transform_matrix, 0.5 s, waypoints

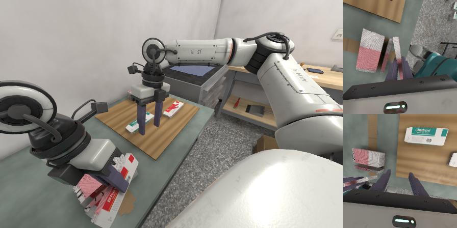R 436 -165 994, -6 22 -97, 25 -94 -23, 65. L 309 -6 977, -17 -16 -97, -72 -65 24, 14. Base. Camera 139 -50 1314, 62 -46 -64, -59 -81 0
right matrix: 0.966 0.252 -0.055 0.436 0.258 -0.940 0.223 -0.165 0.005 -0.230 -0.973 0.994; gripper: 0.065
left matrix: 0.671 -0.722 -0.172 0.309 -0.742 -0.650 -0.164 -0.006 0.007 0.237 -0.971 0.977; gripper: 0.014
base: 0.000 0.000 0.000

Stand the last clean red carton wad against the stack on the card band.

right matrix: 0.967 0.256 -0.003 0.398 0.256 -0.966 0.032 -0.189 0.005 -0.032 -0.999 0.985
left matrix: 0.325 -0.945 -0.035 0.314 -0.946 -0.324 -0.019 0.011 0.007 0.039 -0.999 0.969; gripper: 0.010
